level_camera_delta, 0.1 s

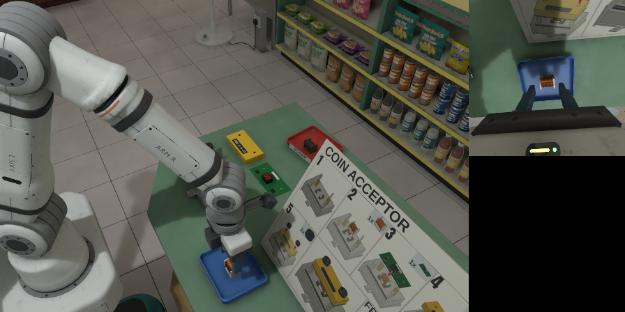R -35 748 471, 0 100 0, 46 0 -89, 47. Base. Camera 807, -3 69 72, 100 4 0

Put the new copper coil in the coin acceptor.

R501503500 B500500500
